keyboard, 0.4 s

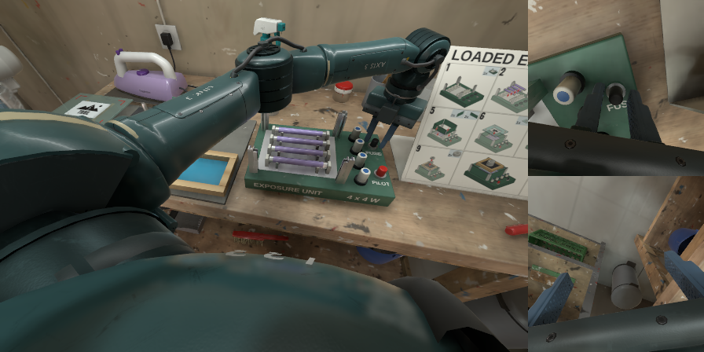R 449 263 -81, 1 100 0, -42 0 91, 110. L 289 357 421, 0 100 0, 77 0 -64, 28. Base. Head 36 50. Camera 426, 0 77 64, 100 0 0

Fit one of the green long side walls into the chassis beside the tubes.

L> a21 r62 w1 e2
